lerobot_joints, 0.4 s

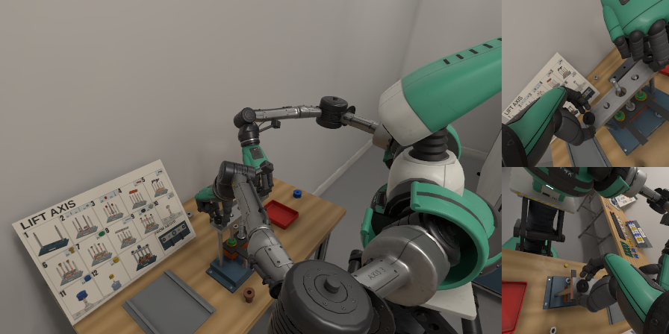R joints 105 21 -90 76 131 -90 -84, 460 11 985, 1 0 -100, -77 64 -1, 31, tips 16 23 125, 24 69 125, 7 70 125, -10 42 59, -22 40 54. L joints 135 67 -120 121 84 -54 32, 498 193 987, 0 1 -100, -91 42 0, 32, tips 15 -23 124, 24 -70 125, 7 -70 125, -10 -40 62, -22 -39 56. Torso joints 213. Base. Camera 160 678 1498, 39 -77 -51, -89 -46 1
{"right_j1.pos": 105.2, "right_j2.pos": 20.7, "right_j3.pos": -89.5, "right_j4.pos": 76.0, "right_j5.pos": 131.1, "right_j6.pos": -89.8, "right_j7.pos": -83.9, "right_grip.pos": 33, "right_thumb_x.pos": 16.0, "right_thumb_y.pos": 23.3, "right_thumb_z.pos": 124.5, "right_index_x.pos": 24.4, "right_index_y.pos": 69.1, "right_index_z.pos": 125.1, "right_middle_x.pos": 6.6, "right_middle_y.pos": 70.0, "right_middle_z.pos": 125.3, "right_ring_x.pos": -9.9, "right_ring_y.pos": 41.6, "right_ring_z.pos": 59.0, "right_little_x.pos": -22.1, "right_little_y.pos": 40.4, "right_little_z.pos": 53.9, "left_j1.pos": 135.3, "left_j2.pos": 67.4, "left_j3.pos": -120.0, "left_j4.pos": 121.2, "left_j5.pos": 84.2, "left_j6.pos": -53.7, "left_j7.pos": 31.9, "left_grip.pos": 34, "left_thumb_x.pos": 14.8, "left_thumb_y.pos": -23.1, "left_thumb_z.pos": 124.3, "left_index_x.pos": 24.3, "left_index_y.pos": -70.5, "left_index_z.pos": 125.3, "left_middle_x.pos": 6.7, "left_middle_y.pos": -70.4, "left_middle_z.pos": 124.9, "left_ring_x.pos": -9.7, "left_ring_y.pos": -39.9, "left_ring_z.pos": 62.4, "left_little_x.pos": -21.5, "left_little_y.pos": -39.1, "left_little_z.pos": 56.2, "t1.pos": 212.5, "forward.pos": 0.0, "left.pos": 0.0, "turn_left.pos": 0.0}

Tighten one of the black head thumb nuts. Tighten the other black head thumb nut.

{"right_j1.pos": 105.5, "right_j2.pos": 11.3, "right_j3.pos": -89.9, "right_j4.pos": 65.2, "right_j5.pos": 130.2, "right_j6.pos": -104.9, "right_j7.pos": -104.7, "right_grip.pos": 33, "right_thumb_x.pos": 15.5, "right_thumb_y.pos": 23.4, "right_thumb_z.pos": 124.5, "right_index_x.pos": 23.4, "right_index_y.pos": 69.6, "right_index_z.pos": 125.1, "right_middle_x.pos": 6.7, "right_middle_y.pos": 70.2, "right_middle_z.pos": 125.3, "right_ring_x.pos": -9.9, "right_ring_y.pos": 41.1, "right_ring_z.pos": 64.1, "right_little_x.pos": -21.7, "right_little_y.pos": 39.9, "right_little_z.pos": 57.8, "left_j1.pos": 133.5, "left_j2.pos": 54.5, "left_j3.pos": -116.8, "left_j4.pos": 123.7, "left_j5.pos": 69.3, "left_j6.pos": -79.7, "left_j7.pos": 91.0, "left_grip.pos": 34, "left_thumb_x.pos": 15.0, "left_thumb_y.pos": -22.7, "left_thumb_z.pos": 124.3, "left_index_x.pos": 24.3, "left_index_y.pos": -70.6, "left_index_z.pos": 125.3, "left_middle_x.pos": 6.7, "left_middle_y.pos": -70.5, "left_middle_z.pos": 124.8, "left_ring_x.pos": -9.7, "left_ring_y.pos": -40.1, "left_ring_z.pos": 65.5, "left_little_x.pos": -21.5, "left_little_y.pos": -39.2, "left_little_z.pos": 58.9, "t1.pos": 211.4, "forward.pos": -0.1, "left.pos": 0.0, "turn_left.pos": 0.0}
